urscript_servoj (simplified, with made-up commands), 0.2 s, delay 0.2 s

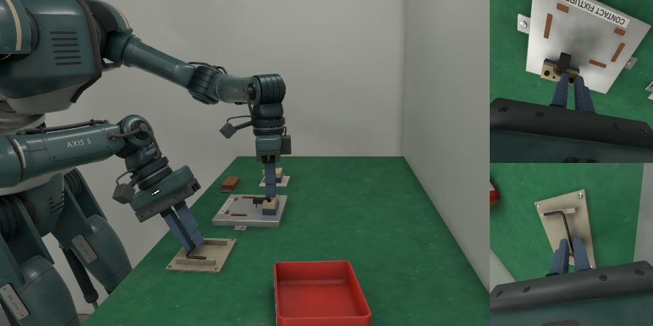R joints 30 52 -61 124 24 -78 -25, 413 -210 22, 47 -2 -88, -88 0 -47, 10. L joints 64 5 -71 65 -121 92 -120, 521 3 53, 2 0 -100, -9 100 0, 12. Torso joints 415. Base. Camera 654 -930 336, -19 95 -23, 98 19 -4
right: servoj([0.5280, 0.9132, -1.0706, 2.1582, 0.4232, -1.3641, -0.4276])
right: rq_move(232)
left: servoj([1.1100, 0.0935, -1.2413, 1.1406, -2.1135, 1.6022, -2.0892])
left: rq_move(227)
set_torso([0.415])
set_base([0.000, 0.000, 0.0000])

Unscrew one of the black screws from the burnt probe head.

left: rq_move(255)
